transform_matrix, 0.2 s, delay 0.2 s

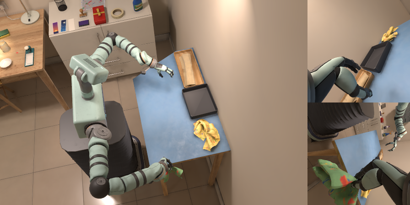R 406 -399 107, 50 -15 -85, 0 98 -18, 0, tips 12 29 106, 17 43 106, 3 41 106. L 516 198 133, 31 -14 -94, -85 40 -34, 58, tips 13 -4 104, 18 -74 105, 3 -74 105. Base. Camera 353 -902 1616, 2 53 -85, 98 -19 -9
right matrix: -0.865 -0.003 0.502 0.406 -0.091 0.984 -0.151 -0.399 -0.494 -0.177 -0.852 0.107; gripper: 0.000; thumb: 0.012 0.029 0.106; index: 0.017 0.043 0.106; middle: 0.003 0.041 0.106
left matrix: -0.423 -0.851 0.311 0.516 -0.906 0.398 -0.144 0.198 -0.001 -0.342 -0.940 0.133; gripper: 0.058; thumb: 0.013 -0.004 0.104; index: 0.018 -0.074 0.105; middle: 0.003 -0.074 0.105
base: 0.000 0.000 0.000

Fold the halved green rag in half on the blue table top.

right matrix: -0.867 0.004 0.498 0.405 -0.144 0.955 -0.259 -0.394 -0.477 -0.296 -0.828 0.075; thumb: 0.014 0.044 0.101; index: 0.017 0.034 0.103; middle: 0.004 0.035 0.104
left matrix: -0.423 -0.851 0.311 0.516 -0.906 0.397 -0.145 0.198 0.000 -0.343 -0.939 0.133; thumb: 0.012 -0.004 0.104; index: 0.018 -0.075 0.105; middle: 0.003 -0.075 0.105
